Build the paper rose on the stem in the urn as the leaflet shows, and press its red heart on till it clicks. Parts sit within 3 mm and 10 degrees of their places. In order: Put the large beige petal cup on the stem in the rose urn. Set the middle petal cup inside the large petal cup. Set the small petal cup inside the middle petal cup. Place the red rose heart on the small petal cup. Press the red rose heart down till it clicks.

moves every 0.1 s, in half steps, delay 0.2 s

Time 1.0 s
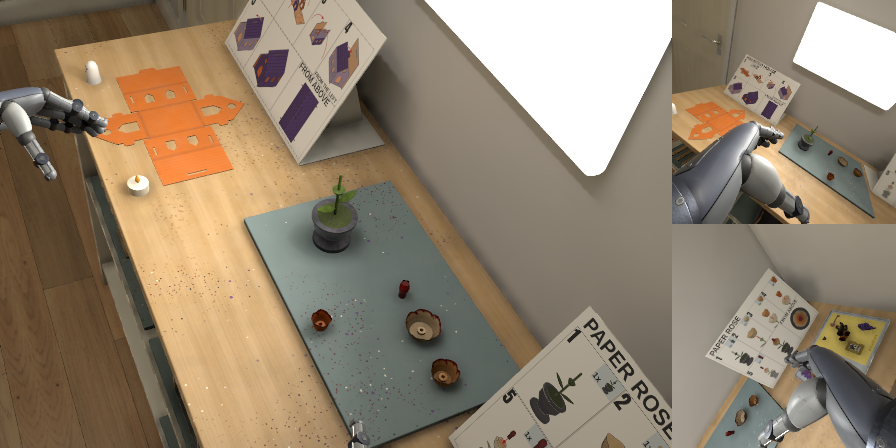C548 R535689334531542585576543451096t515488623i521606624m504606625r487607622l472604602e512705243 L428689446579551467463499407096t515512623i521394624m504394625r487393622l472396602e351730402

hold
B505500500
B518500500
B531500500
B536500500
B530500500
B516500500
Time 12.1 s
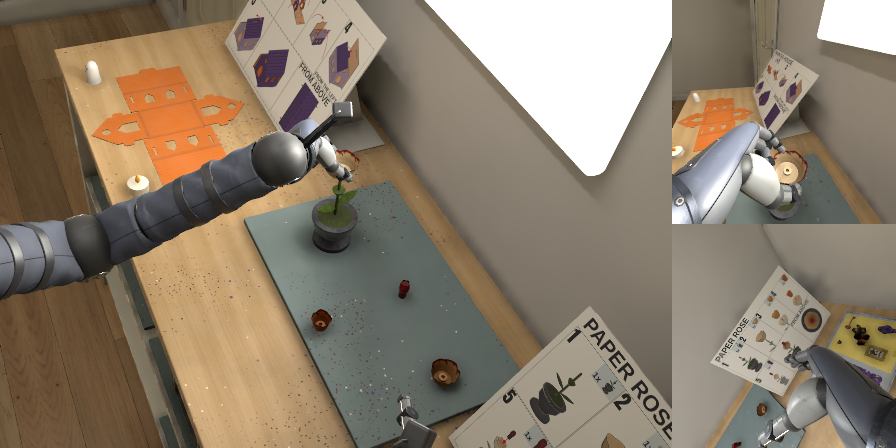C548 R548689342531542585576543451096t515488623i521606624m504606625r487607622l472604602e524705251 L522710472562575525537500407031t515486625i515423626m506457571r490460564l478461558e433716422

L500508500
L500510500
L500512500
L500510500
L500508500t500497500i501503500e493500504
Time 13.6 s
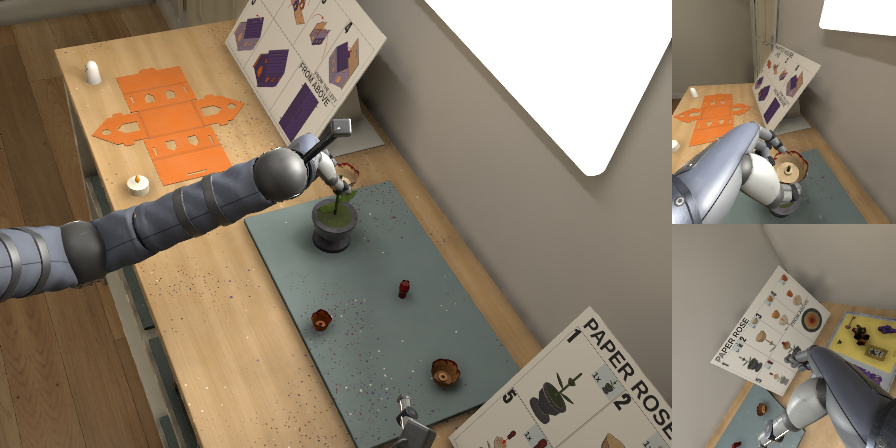C548 R548689342531542585576543451096t515488623i521606624m504606625r487607622l472604602e524705251 L522719472562574525537500407030t515485625i515424626m506457571r490460564l478461558e430719421

L500506500t500502500i500497500
Lt500504500i500496500
Lt500505500i500496500
Lt500508500i500491500m500500501r500500501l500500501
Lt500505500m500500502r500500502
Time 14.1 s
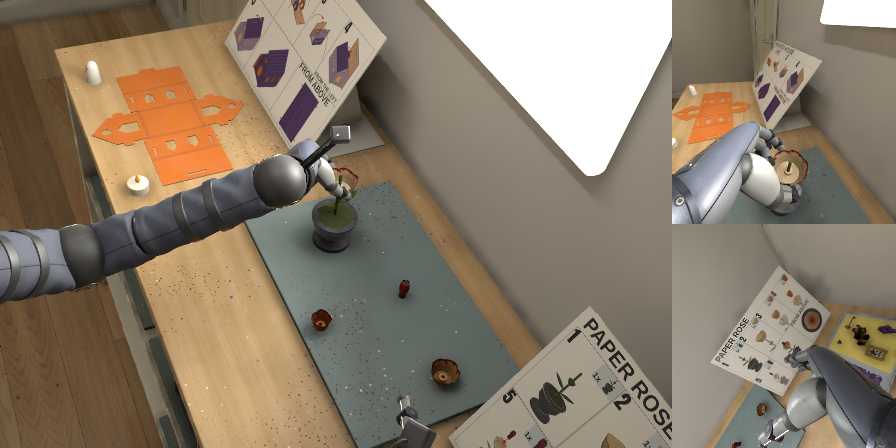C548 R548689342531542585576543451096t515488623i521606624m504606625r487607622l472604602e524705251 L522721472562575525537500407036t515489625i515420626m506457571r490460564l478461558e430719421

Lm500500502l500500501
L500496500l501500501
L497482499m500500501
L496464497
L497448495
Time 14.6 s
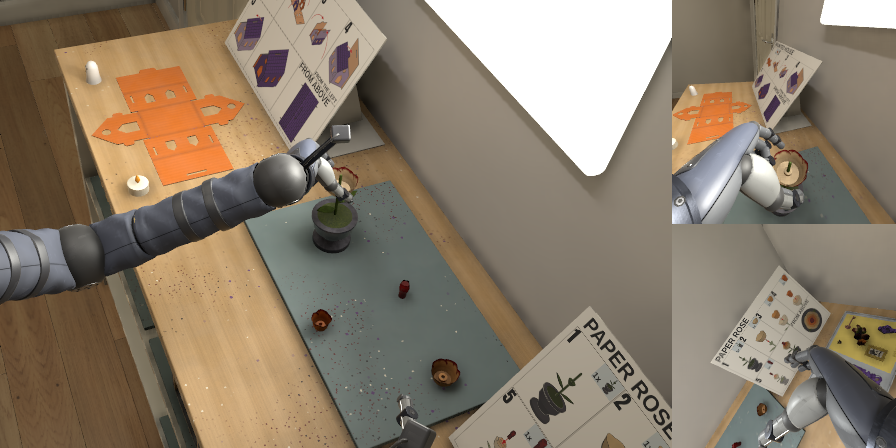C548 R548689342531542585576543451096t515488623i521606624m504606625r487607622l472604602e524705251 L522719472562574525537500407045t515494625i515412626m506457574r490460566l479461559e430719421

L502446486499504498500t500497500i500502500
L517464467499510498500i500503500e511488503
L531490446500516500500
L543510431500522500500i500501500m500500499
L549522421499524498500i500501500m500500501
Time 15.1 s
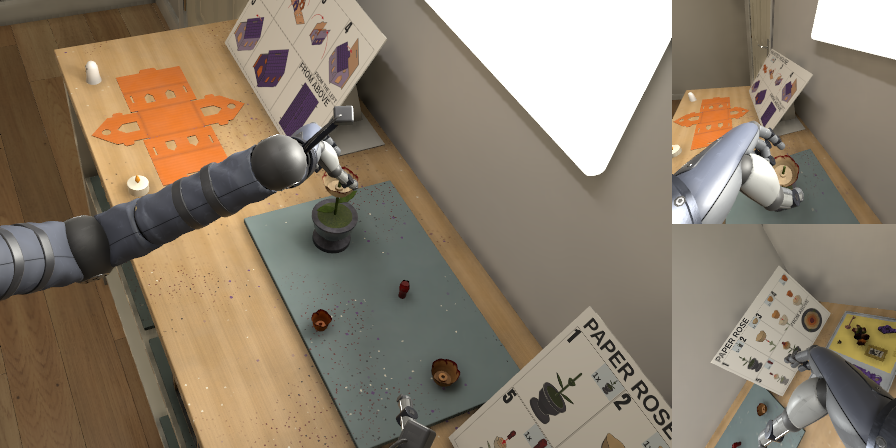C548 R547689342531542585576543451096t515488623i521606624m504606625r487607622l472604602e524705251 L525709465564574520530500405041t515492625i515415626m506457574r490460566l479461559e434716422

L551532420501526497500m500500499
L549538421501526497500r500500499l500500499e505520475
L546544422499526498500t500499500m500499500r499500500l499500500e502518479
L544548423499524498500i500501500m500500499r500500499l500500499e503520476
L544550423499524498500m500500501r500500501l500500501e504520473
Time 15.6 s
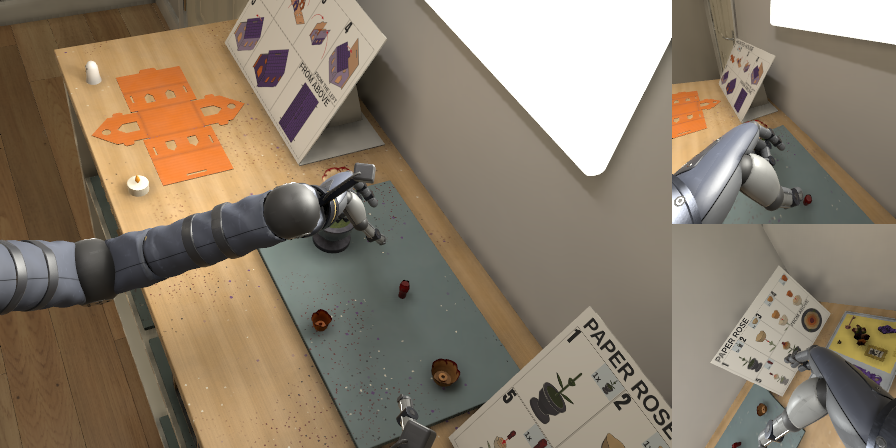C548 R548689342531542585576543451096t515488623i521606624m504606625r487607622l472604602e524705251 L539718443568573505507500400040t515491625i515416626m506456573r490460565l479461559e436721415

L545548425500526496500t500499500m500500499r500500499l501500500e503516476
L545550425500526496500t500501500i500499500m500500501r500500501l500500501e501504493
L541552427499524498500t500501500e504500495
L538548431499524498500e508504485
L538546433499522498500e510508477
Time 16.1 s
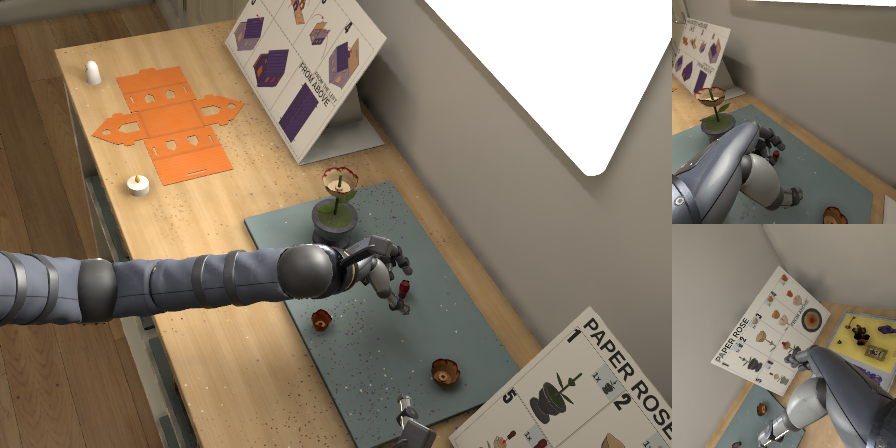C548 R548689342531542585576543451096t515488623i521606624m504606625r487607622l472604602e524705251 L551732421569572489484500401040t515491625i515416626m506456574r490460566l478461559e437724410

L531536446499518498500
L523526461502514499500
L513516477502508499500
L507510487500504500500
hold
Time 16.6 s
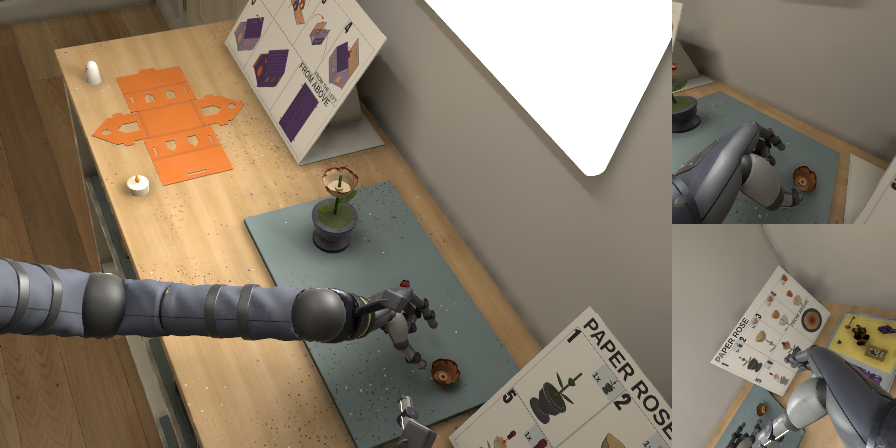C548 R548689342531542585576543451096t515488623i521606624m504606625r487607622l472604602e524705251 L559741408567571479469500405040t515491625i515415626m506456574r490460566l478461560e440725405

hold
L500498500
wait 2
L509510495
L519522493
L527530491
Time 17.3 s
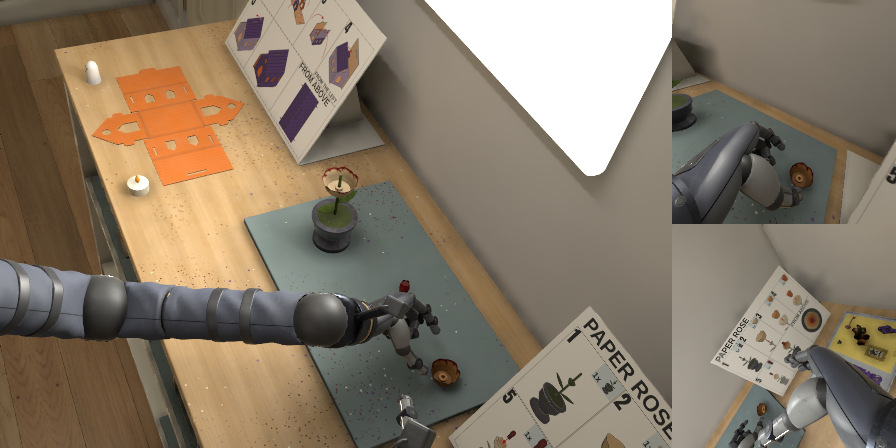C548 R547689342531542585576543451096t515488623i521606624m504606625r487607622l472604602e524705251 L560742407567571478469500405040t515491625i515415626m506456574r490460566l478461560e441725404

L529530492
L523528493
L515524494t500497500i500502500
L509516495t500496500i500503500
L504510498i500504500
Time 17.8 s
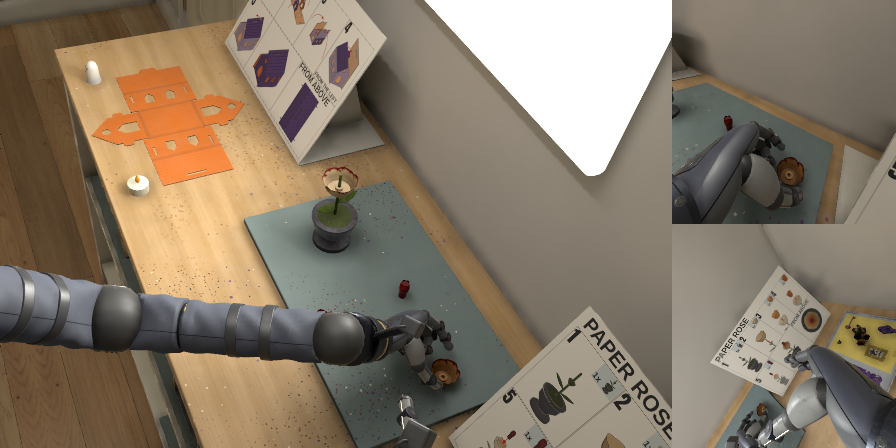C548 R548689342531542585576543451096t515488623i521606624m504606625r487607622l472604602e524705251 L566750405567571478469500405040t515491625i515416626m506456574r490460566l478461560e446724399

L502506499t500496500i500504500
Li500504500
L500500500t500497500i500505500
Lt500497500i500505500
Lt500496500i500506500
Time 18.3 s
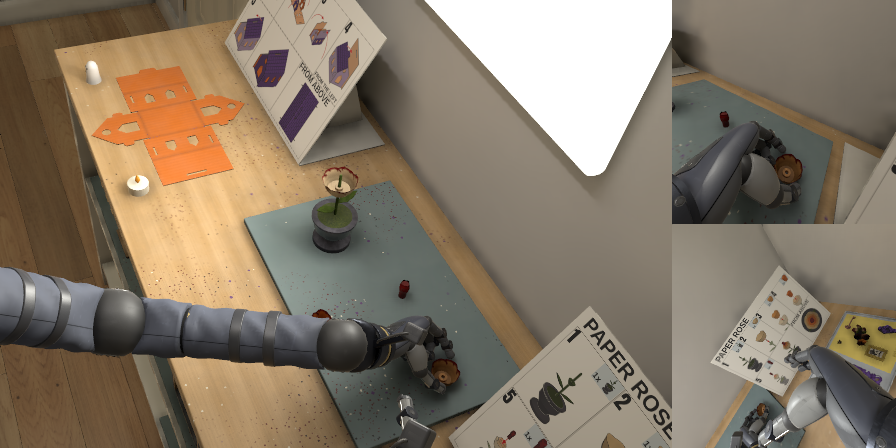C548 R548689342531542585576543451096t515488623i521606624m504606625r487607622l472604602e524705251 L567751405567571478469500405031t515485625i515422626m506456574r490460566l478461560e446724398

Lt500496500i500506500
Lt500496500i500507500
Lt500495500i500507500
L500496500t500498499i500503499m500500499r500500499l501500499
L498478501r500500498
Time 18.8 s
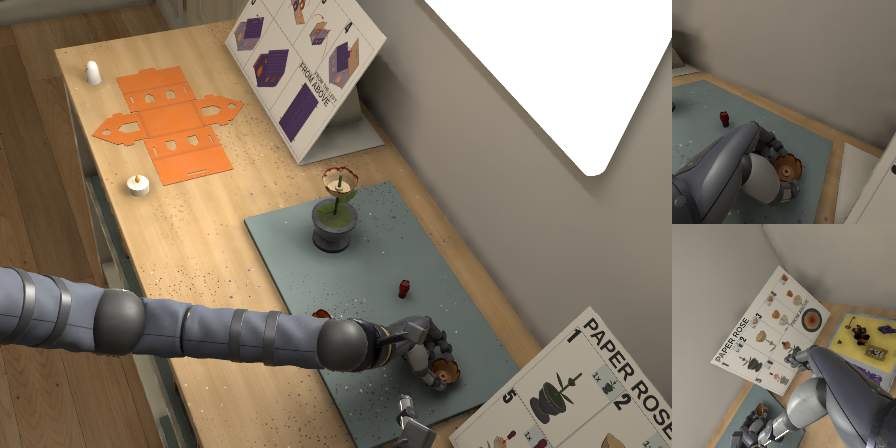C548 R548689342531542585576543451096t515488623i521606624m504606625r487607622l472604602e524705251 L567751405567571478469500405024t515481625i515429626m506456574r490460566l478461560e446724398

L495456503m500500498l500500498e499492516
L488436511499496498500e497490524
L474424520499492498500e491492527
L453426535500486500500e480498531
L435434549500480500500
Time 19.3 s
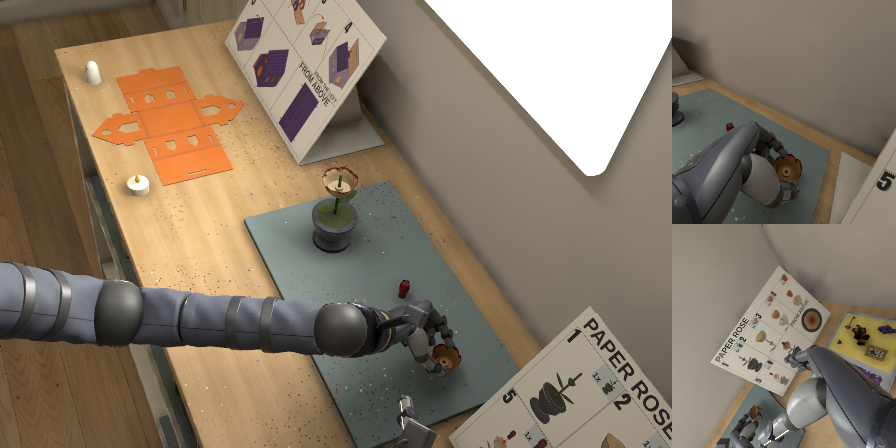C548 R548689342531542585576544451096t515488623i521606624m504606625r487607622l472604602e524705251 L564738407568570480472500404024t515481624i515430625m506456572r490460564l478461558e445722402

L426444556500476500500e465506536
L423448560500476500500e464498543
L422452563498476501500e463496542
L424454566498476501500e466496535
L426458570501476502500t500498500m500500499r500499499e467496533
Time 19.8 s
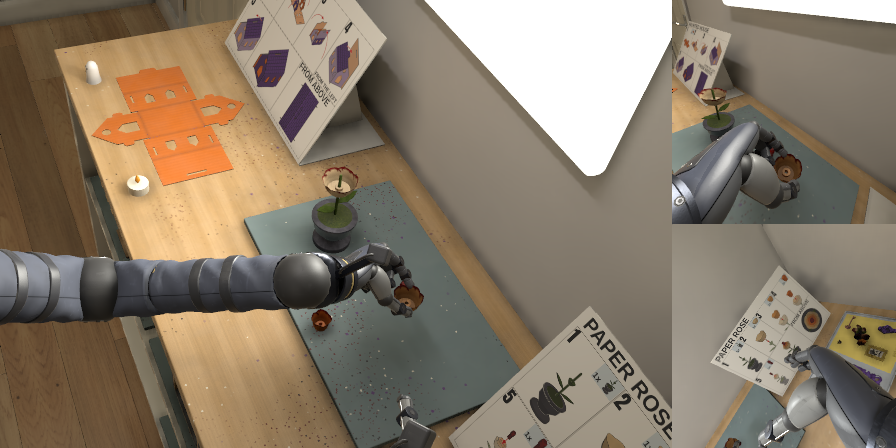C548 R548689342531542585576543451096t515488623i521606624m504606625r487607622l472604602e524705251 L545722422571570494492500400023t515481624i515430625m506456572r490460564l478461558e436723413

L429462575501476502500e467494533
L430468579500476500500e465492532
L434474581500476500500t500498500e465490532
L437478587500478500500
L439482590500478500500i500502500
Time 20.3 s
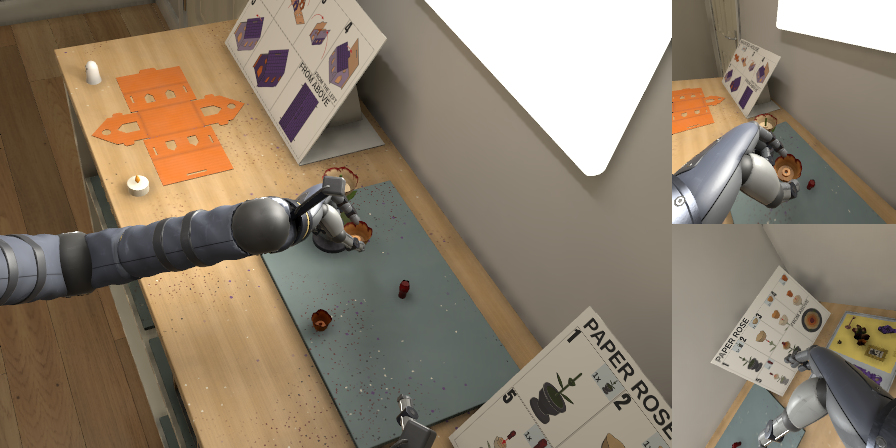C548 R548689342531542585576544451096t515488623i521606624m504606625r487607622l472604602e524705251 L525713443570571510515500401023t515481624i515430625m506456571r490459563l478461558e426721422

L443486590501478502500t500498500
L448488587501480502500e469484527
L455492575500484500500t500497500
L465494559500486500500i500503500
L478498536500490500500
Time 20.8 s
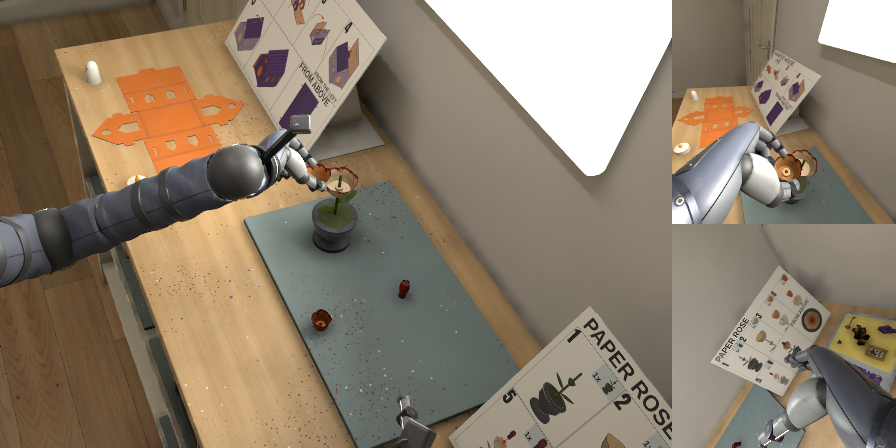C548 R548689342531542585576543451096t515488623i521606624m504606625r487607622l472604602e524705251 L510709467567571523532500405022t515480624i515430626m506456571r490459563l478461558e417718429

L490498519i500503499
L496498509
hold
hold
hold
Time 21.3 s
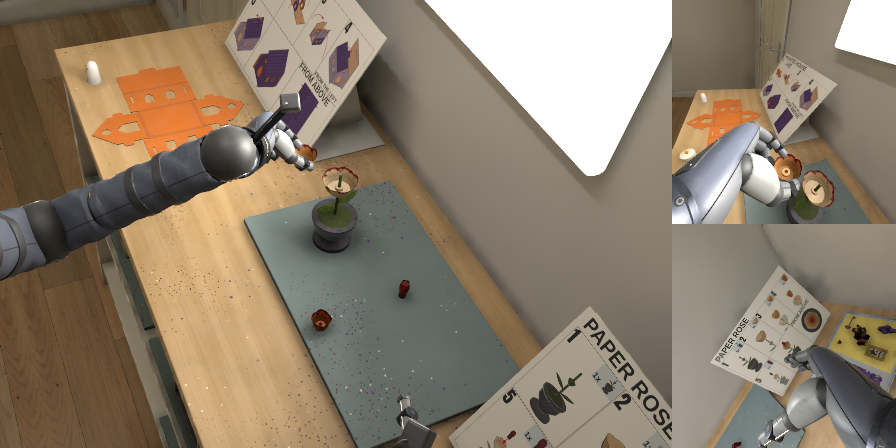C548 R548689342531542585576543451096t515488623i521606624m504606625r487607622l472604602e524705251 L507708473566571526537500407022t515480624i515431625m506456571r490459563l478461558e416717430

hold
L515502499
L532502497
L546504497
L552504496
L547502496
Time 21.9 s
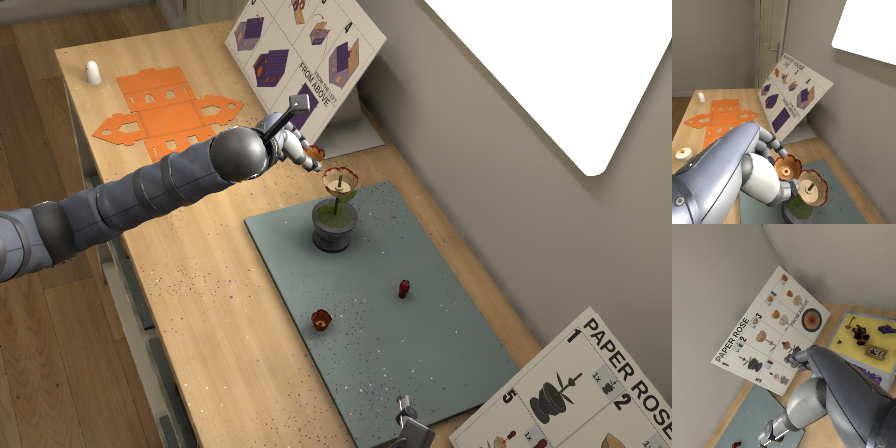C548 R547689342531542585576543451096t515488623i521606624m504606625r487607622l472604602e524705251 L513709473566571526537500407021t515480624i515431625m506456571r490459563l478461558e421716428

L541502497e533486494
L530502498
L518502500
L507502501
L500504500
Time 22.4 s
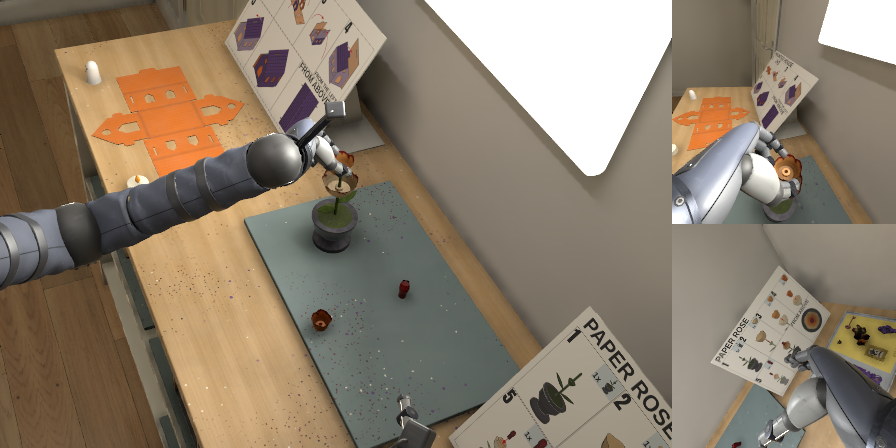C548 R548689342531542585576543451096t515488623i521606624m504606625r487607622l472604602e524705251 L523710472566571526537500407021t515480624i515431625m506456571r490459563l478461558e429714426

L497508499
L498510501
L500510500
L500510500
L500510500
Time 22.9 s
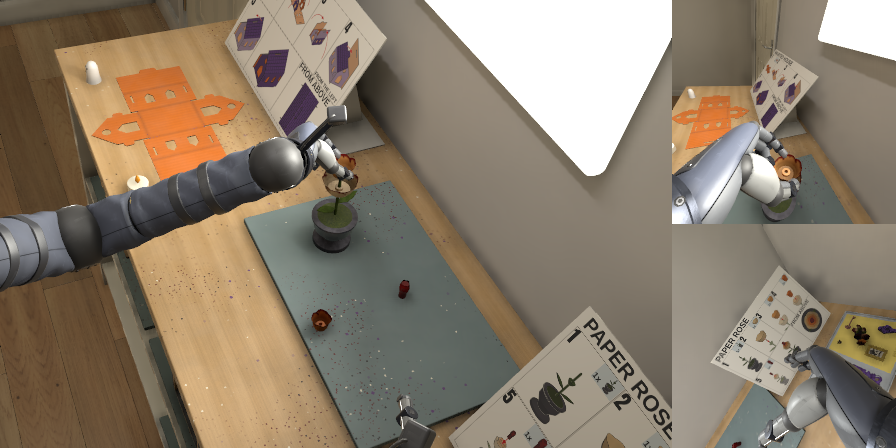C548 R548689342531542585576543451096t515488623i521606624m504606625r487607622l472604602e524705251 L523712472566571526537500407021t515480624i515431625m506456571r490459563l478461558e429715426

L500508500
L500506500
hold
hold
hold
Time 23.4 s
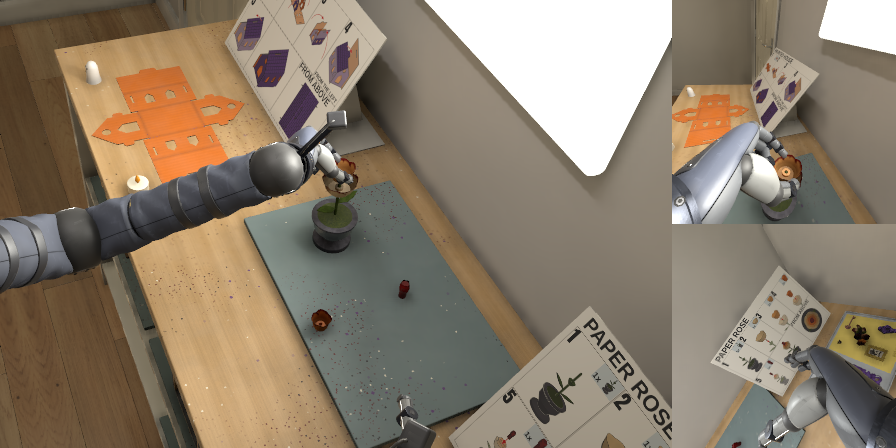C548 R548689342531542585576543451096t515488623i521606624m504606625r487607622l472604602e524705251 L523714472566571526537500407021t515480624i515431625m506456571r490459563l478461558e428715425

L500508500
L500516500i500501500
L500516500t500499500
L500510500t500501500i500499500
Lt500503500i500498500
Lt500504500i500496500
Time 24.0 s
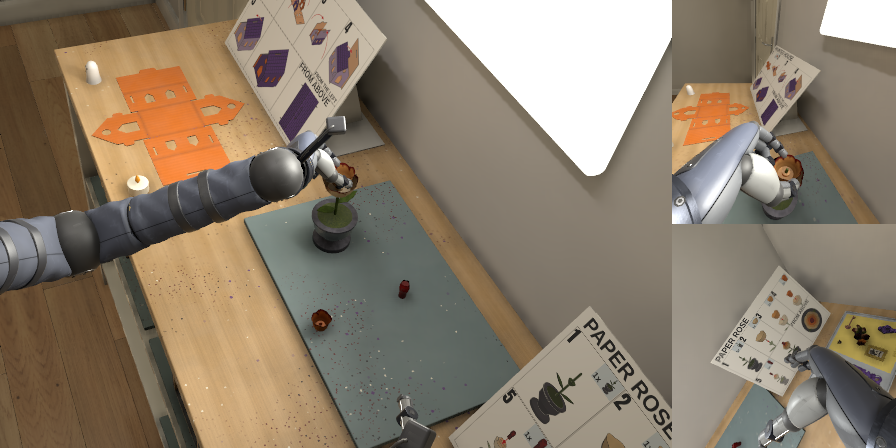C548 R548689342531542585576543451096t515488623i521606624m504606625r487607622l472604602e524705251 L523717472566571526537500407021t515480624i515431625m506456571r490459563l478461558e428717425

Lt500505500i500495500
Lt500505500i500492500m500500502r500500501l500500501
Li500493500r500500502
Lm500500502l501500502
L497496499r500501501
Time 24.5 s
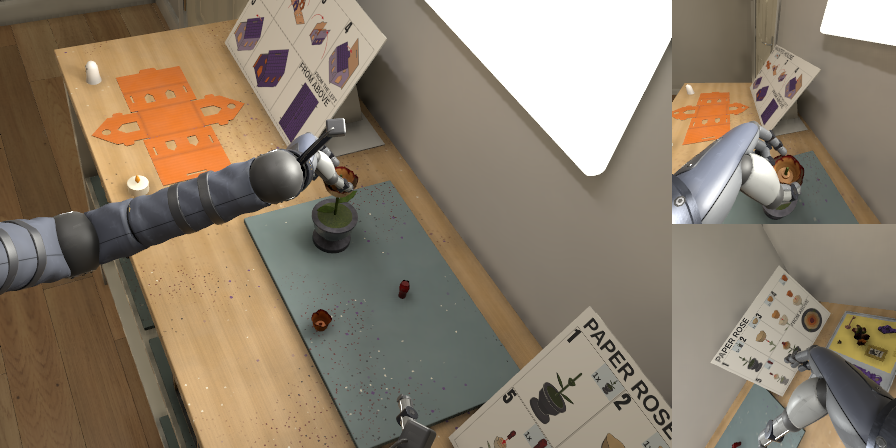C548 R548689342531542585576543451096t515488623i521606624m504606625r487607622l472604602e524705251 L523717472566571526537500407031t515486624i515423625m506457572r490459564l478461558e428717425

L495482498m500500501r500501501
L493468495t500498500m500500501
L490470476500502500500t500496500i500502500m500500499r500500499l500500499
L483488455500504500500t500497500m500500501r499500500l499500500e487508500
L480520436500506500500i500502500m500500499l500500499e474526493
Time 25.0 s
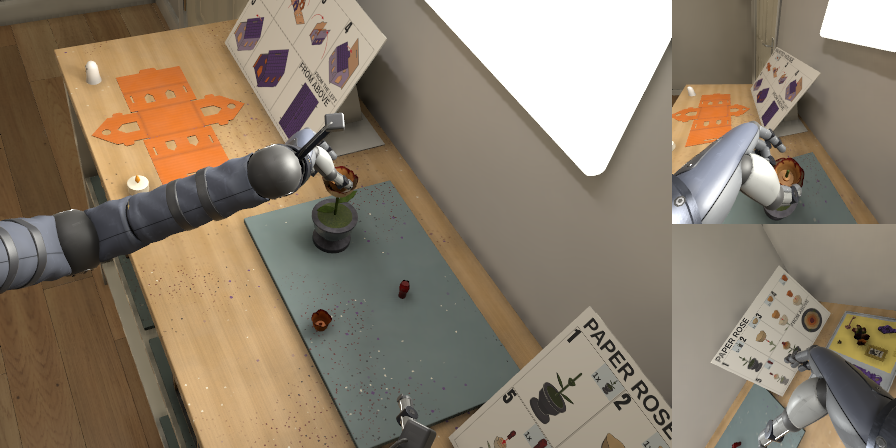C548 R548689342531542585576543451096t515488623i521606624m504606625r487607622l472604602e524705251 L522712471566571526537500407033t515486624i515420625m506457574r490460566l479461560e428716425

L479546425500508500500m500500501r500500501l500500501e466540482
L480558418500510500500e464544474
L481558415500510500500e466542473
L481560415500508500500e466540473
L480560418500508500500
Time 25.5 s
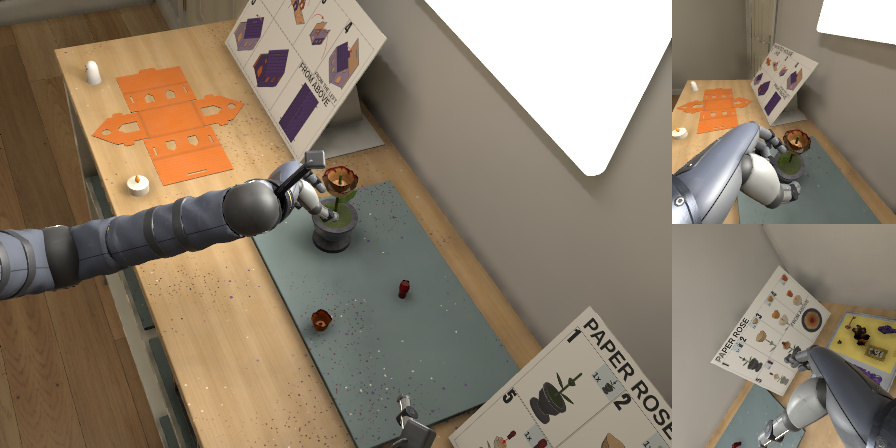C548 R548689342531542585576543451096t515488623i521606624m504606625r487607622l472604602e524705251 L517721452568571521530500405030t515484624i515422625m506457574r490460566l478461560e419726420

L480558418500508500500
L480554422498508501500
L484546434498508501500
L489536449500506500500
L492524468500504500500
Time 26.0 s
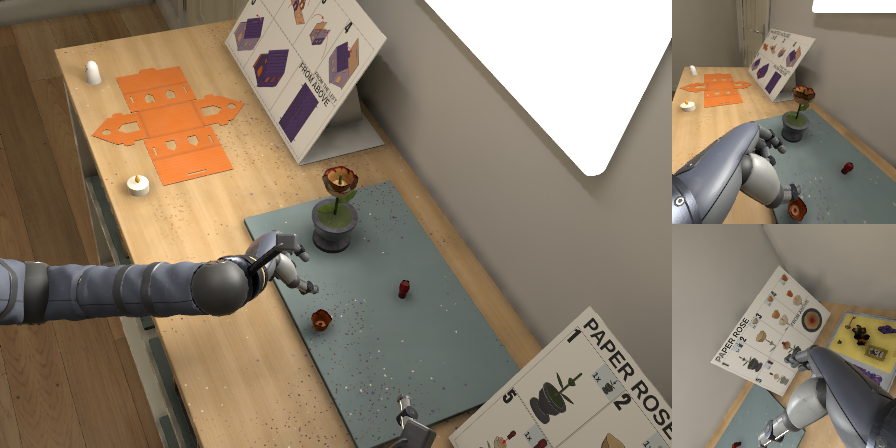C548 R548689342531542585576543451096t515488623i521606624m504606625r487607622l472604602e524705251 L511737430569571516523500403030t515484624i515422625m506457574r490460566l478461560e411735412

L495512482
L498506492
L499502498
Le499494507
hold
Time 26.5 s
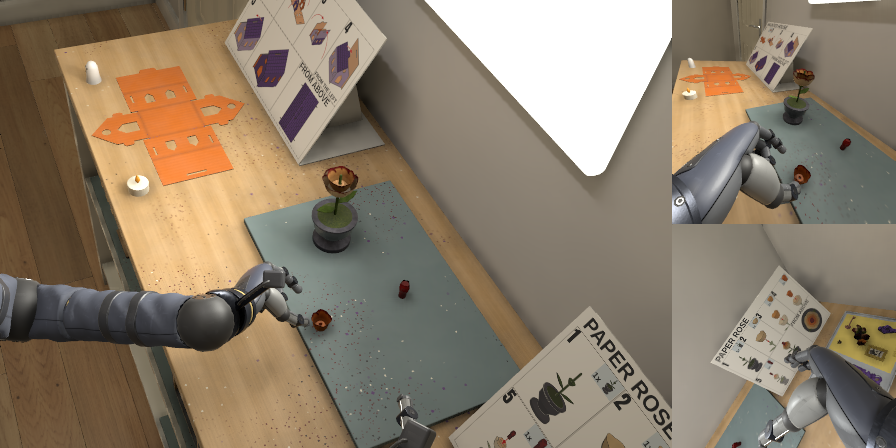C548 R548689342531542585576543451096t515488623i521606624m504606625r487607622l472604602e524705251 L510741423569571514520500402030t515484624i515422625m506457574r490460566l478461560e409737410

hold
hold
L510510502
L522522504
L531530507
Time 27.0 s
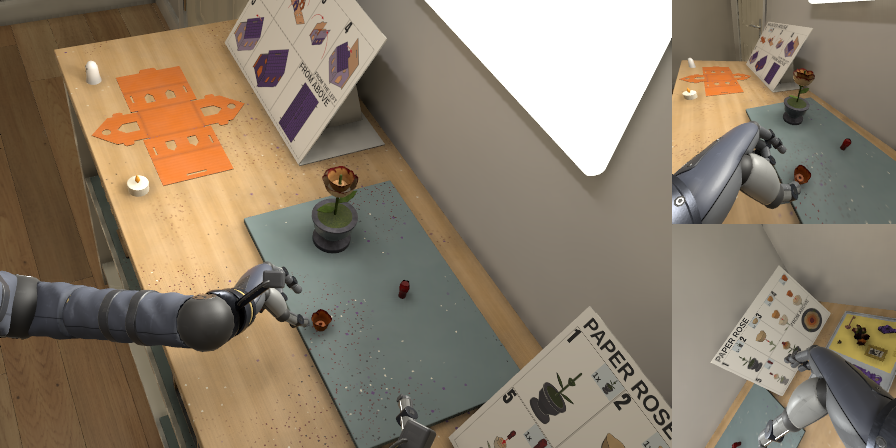C548 R547689342531542585576543451096t515488623i521606624m504606625r487607622l472604602e524705251 L510741423569571514520500402030t515484624i515422625m506457574r490460566l478461560e409736410

L532532506
L527528504
L517522502t500496500i500504500
L510516502t500495500
L507512501i500505500
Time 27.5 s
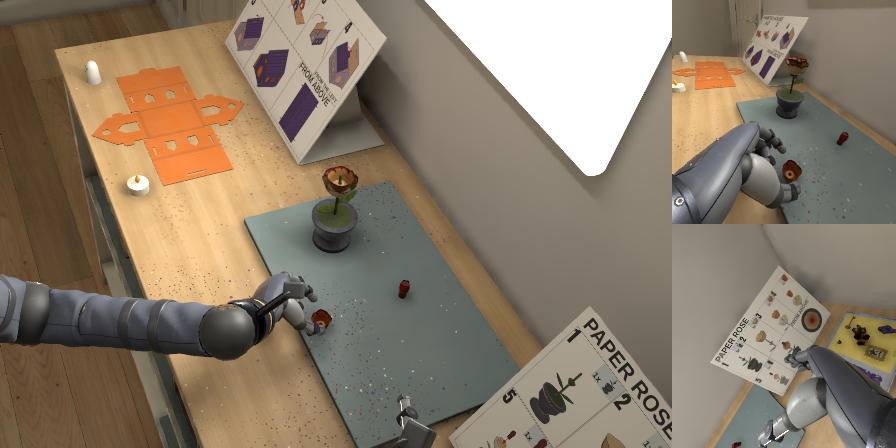C548 R548689342531542585576543451096t515488623i521606624m504606625r487607622l472604602e524705251 L517749425569571514521500402029t515484624i515422625m506457574r490460566l478461560e413737408

Lt500496500i500504500
L500502500t500496500i500504500
Lt500496500i500504500
Lt500496500i500504500
Lt500495500i500504500
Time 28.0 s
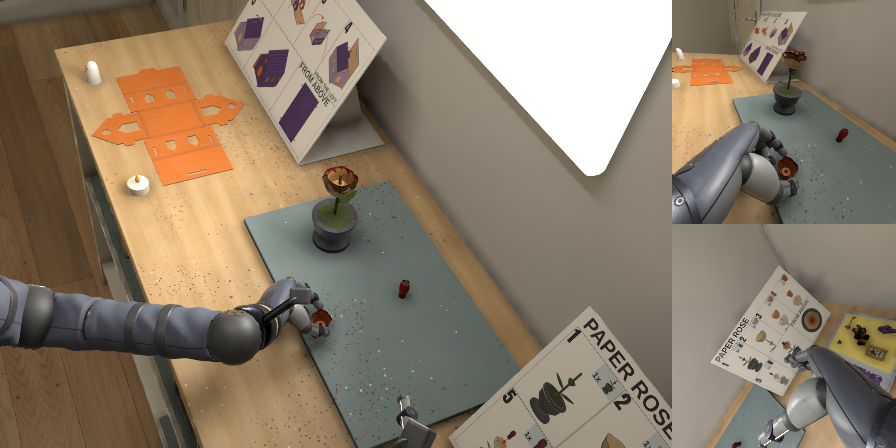C548 R548689342531542585576543451096t515488623i521606624m504606625r487607622l472604602e524705251 L519752425569571514520500402019t515477625i515429625m506457574r490460566l478461560e414737407

Lt500495500i500504500
Lt500499500i500501500
Lt500499499i500502499m500500499r500500499l501500499
L500496500m500500498r500500498l501500498
L501480502t500496499i500504499
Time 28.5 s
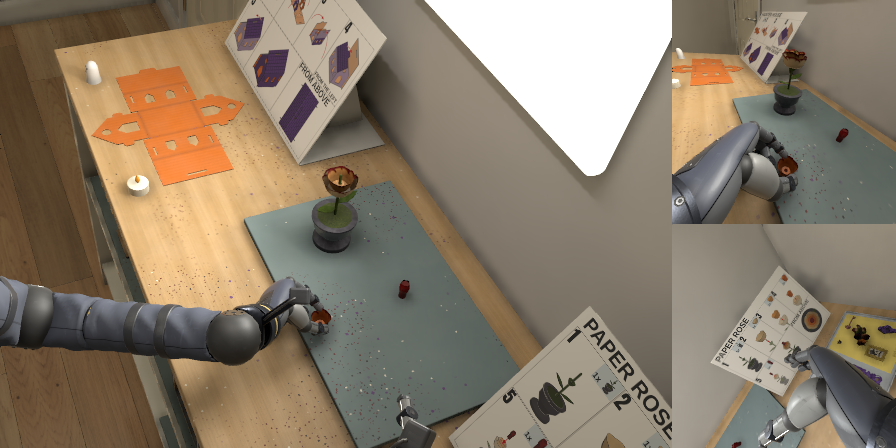C548 R548689342531542585576543451096t515488623i521606624m504606625r487607622l472604602e524705251 L519751425569571514520500402015t515474625i515432626m506457574r490460566l478461560e414737407

L500460504i500503500m500500498e510490515
L496440513r500499499l500500499e514484522
L493428526500498500500e515480524
L489426548500494500500t500497500e513476529
L487432570500492500500e508472537
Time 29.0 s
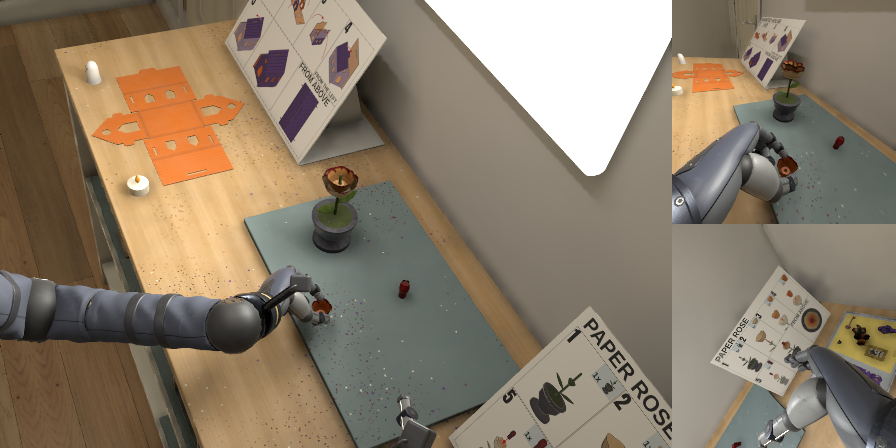C548 R548689342531542585576543451096t515488623i521606624m504606625r487607622l472604602e524705251 L518741427569571514521500402014t515473624i515432626m506456572r490460564l479461558e416734411

L484438583500492500500e501470538
L482444588500492500500e499470537
L481446589500490500500e499470537
L480446587500490500500e500468536
L481446586500490500500e500466534
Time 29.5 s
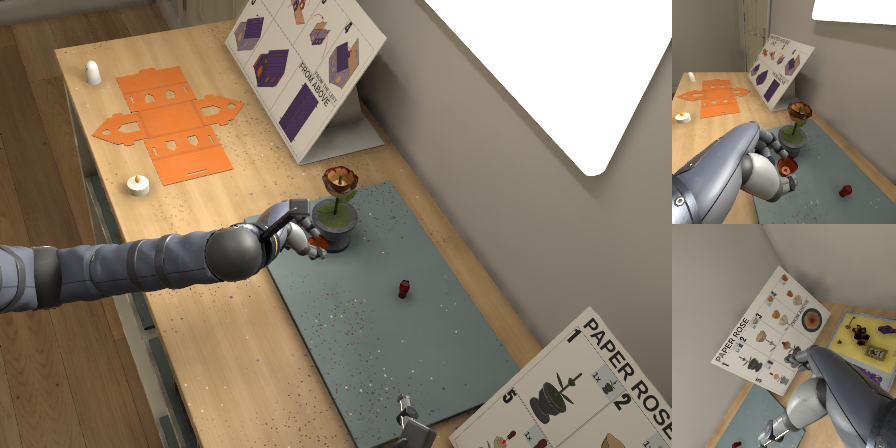C548 R548689342531542585576543451096t515488623i521606624m504606625r487607622l472604602e524705251 L514724448568571519528500404014t515473625i515432626m506456572r490459564l479461558e417726421

L482448583502490499500e502466530
L486456573502492499500
L488466556500494500500
L492478536
L496488518
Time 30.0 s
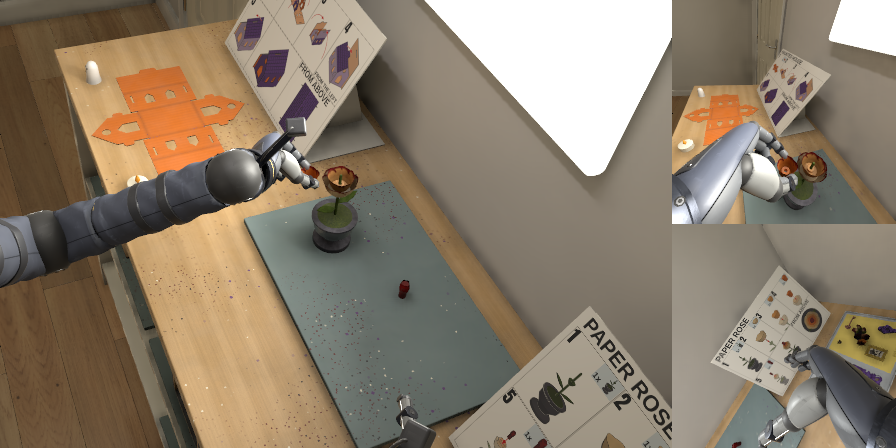C548 R547689342531542585576543451096t515488623i521606624m504606625r487607622l472604602e524705251 L509711469566571525535500407014t515473625i515432626m506456572r490459564l479461558e417718428

L498496505
hold
L500500500
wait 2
L515500499
L529502496
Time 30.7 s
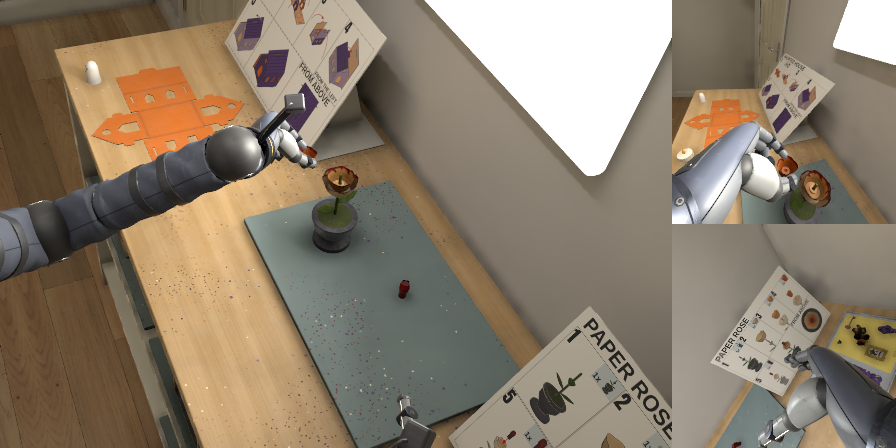C548 R548689342531542585576543451096t515488623i521606624m504606625r487607622l472604602e524705251 L509709473566571526536500407014t515473625i515432626m506456572r490459564l479461558e417717429

L542502494
L546504497
L543504496
L538504496
L526500498
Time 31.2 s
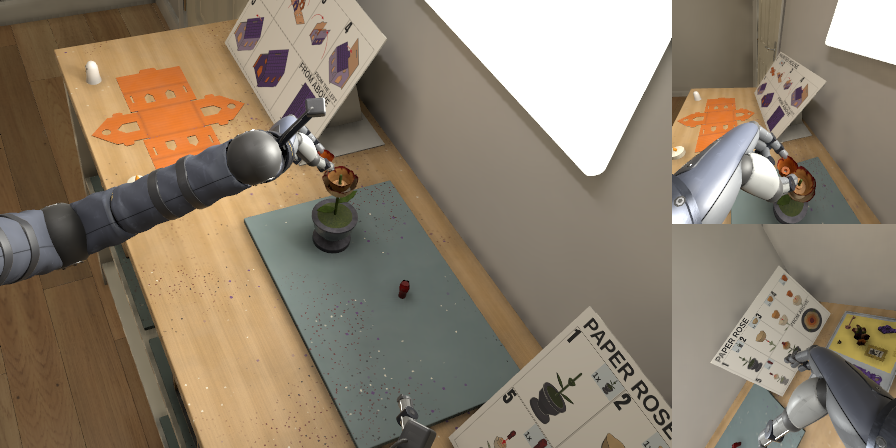C548 R548689342531542585576543451096t515488623i521606624m504606625r487607622l472604602e524705251 L518709472566571526536500407014t515473625i515432626m506456572r490459564l479461558e426715427

L515500499
L506502499
L502506499e497498504
L499508498
L498508501
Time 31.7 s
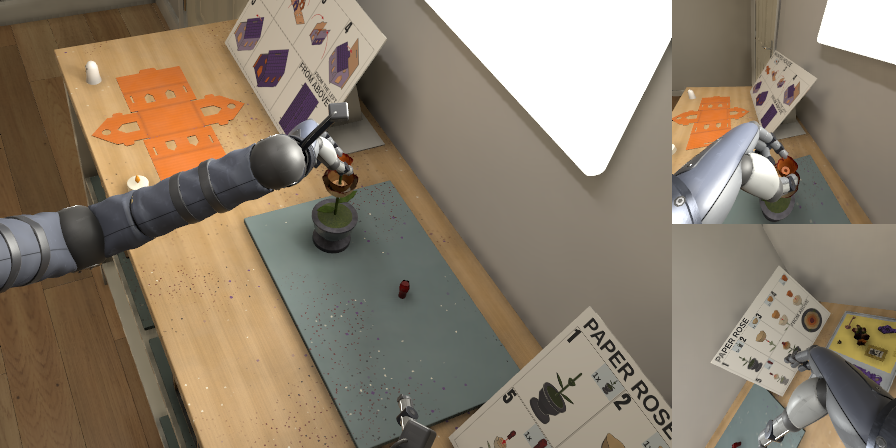C548 R548689342531542585576543451096t515488623i521606624m504606625r487607622l472604602e524705251 L523710472566571526537500407014t515473625i515432626m506456572r490459564l479461558e430714426

L500510500
L500512500
L500510500
L498508501
hold
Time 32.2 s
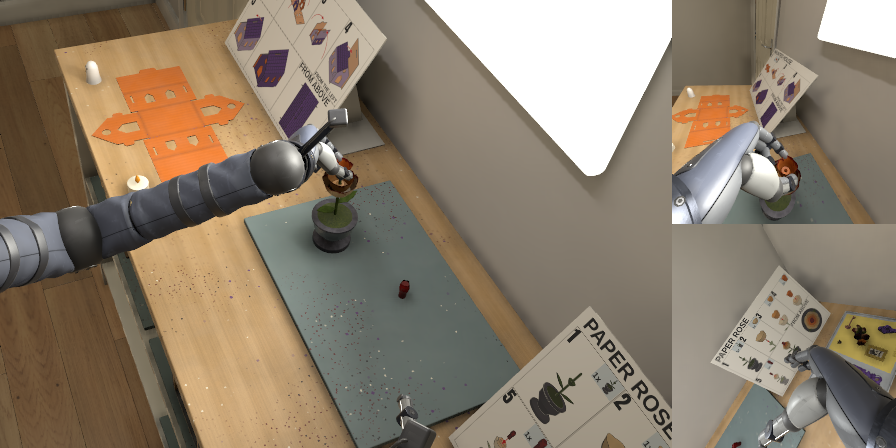C548 R548689342531542585576543451096t515488623i521606624m504606625r487607622l472604602e524705251 L523713472566571526536500407014t515473625i515432626m506456572r490459564l479461558e429715425

L500502500
hold
hold
L500504500t500498499
L500510500t500499500i500501500
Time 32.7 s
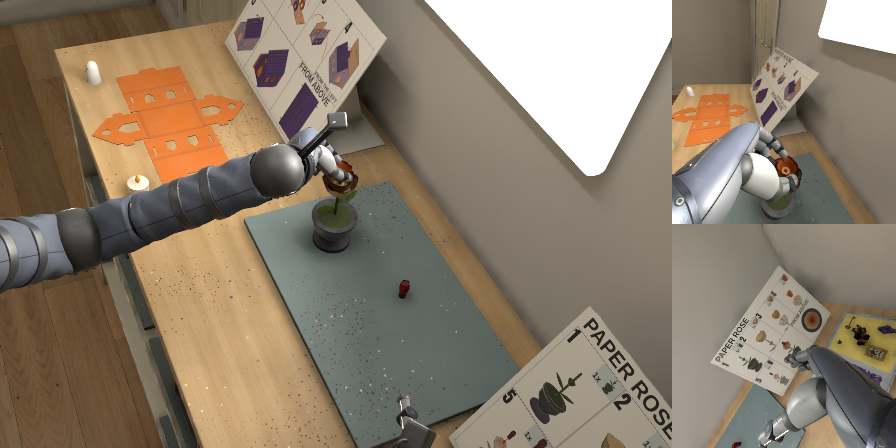C548 R548689342531542585576543451096t515488623i521606624m504606625r487607622l472604602e524705251 L523714472566571526536500407014t515473625i515432626m506456572r490459564l479461558e429715425

Lt500501500i500499500
Lt500502500i500498500
Lt500503500i500496500
Lt500504500i500495500
Lt500506500i500495500m500500501r500500501l500500501
